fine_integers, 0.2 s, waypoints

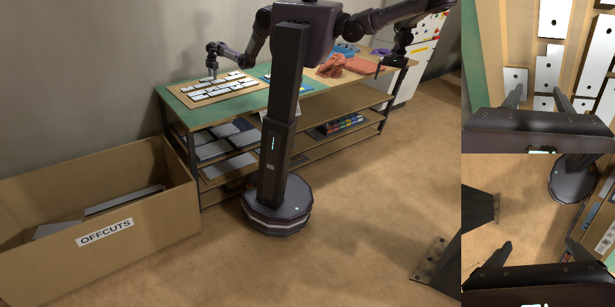R 301 -412 1092, 0 0 -100, 0 100 0, 110. L 177 697 905, 0 0 -100, -38 -92 0, 63. Base. Camera -1300 -498 1635, 65 46 -61, 57 -82 0
30128,-41183,109230,-6,-31388,-16,11000,17731,69739,90482,-30784,6104,-65,6298,0,0,0

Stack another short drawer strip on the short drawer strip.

30146,-41181,109228,-5,-31389,-8,11000,12754,70865,90513,-30885,5986,24,6298,-19,1,0
